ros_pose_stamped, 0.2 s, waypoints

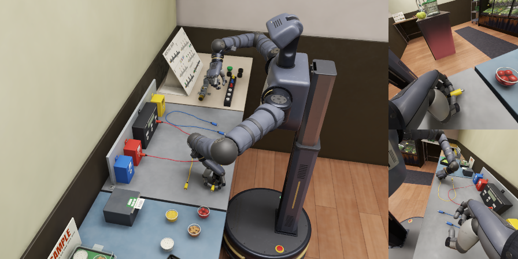R 339 -158 1049, -38 15 -91, 37 93 0, 14, tips 17 26 107, 17 68 107, 6 44 74, -10 40 66, -21 39 60. L 285 383 867, 3 40 -91, 100 -1 3, 1, tips 18 -34 106, 19 -57 107, 7 -45 63, -10 -42 57, -22 -41 51. Base. Camera 144 1410 1985, 17 -77 -61, -98 -21 0
right_pose: {position: {x: 0.3388, y: -0.1581, z: 1.0492}, orientation: {x: -0.183, y: -0.960, z: -0.038, w: 0.207}}
right_gripper: {position: 0.0142}
right_thumb: {thumb_x: 0.0167, thumb_y: 0.0264, thumb_z: 0.1066}
right_index: {index_x: 0.0172, index_y: 0.0676, index_z: 0.1075}
right_middle: {middle_x: 0.0061, middle_y: 0.0436, middle_z: 0.0740}
right_ring: {ring_x: -0.0097, ring_y: 0.0401, ring_z: 0.0663}
right_little: {little_x: -0.0215, little_y: 0.0391, little_z: 0.0598}
left_pose: {position: {x: 0.2848, y: 0.3828, z: 0.8668}, orientation: {x: -0.695, y: -0.689, z: -0.156, w: 0.136}}
left_gripper: {position: 0.0012}
left_thumb: {thumb_x: 0.0178, thumb_y: -0.0345, thumb_z: 0.1059}
left_index: {index_x: 0.0185, index_y: -0.0567, index_z: 0.1074}
left_middle: {middle_x: 0.0066, middle_y: -0.0447, middle_z: 0.0630}
left_ring: {ring_x: -0.0102, ring_y: -0.0416, ring_z: 0.0566}
left_little: {little_x: -0.0217, little_y: -0.0413, little_z: 0.0513}
base: {forward: 0.0000, left: 0.0000, turn_left: 0.000}

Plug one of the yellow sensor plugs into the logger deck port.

right_pose: {position: {x: 0.3386, y: -0.1582, z: 1.0493}, orientation: {x: -0.182, y: -0.960, z: -0.038, w: 0.207}}
right_gripper: {position: 0.0143}
right_thumb: {thumb_x: 0.0166, thumb_y: 0.0269, thumb_z: 0.1060}
right_index: {index_x: 0.0168, index_y: 0.0676, index_z: 0.1075}
right_middle: {middle_x: 0.0060, middle_y: 0.0427, middle_z: 0.0742}
right_ring: {ring_x: -0.0097, ring_y: 0.0401, ring_z: 0.0664}
right_little: {little_x: -0.0213, little_y: 0.0395, little_z: 0.0607}
left_pose: {position: {x: 0.3087, y: 0.3630, z: 0.8995}, orientation: {x: -0.770, y: -0.603, z: -0.172, w: 0.120}}
left_gripper: {position: 0.0010}
left_thumb: {thumb_x: 0.0194, thumb_y: -0.0461, thumb_z: 0.1003}
left_index: {index_x: 0.0206, index_y: -0.0456, index_z: 0.1005}
left_middle: {middle_x: 0.0066, middle_y: -0.0445, middle_z: 0.0632}
left_ring: {ring_x: -0.0102, ring_y: -0.0425, ring_z: 0.0557}
left_little: {little_x: -0.0210, little_y: -0.0404, little_z: 0.0519}
base: {forward: 0.0003, left: 0.0000, turn_left: -0.001}
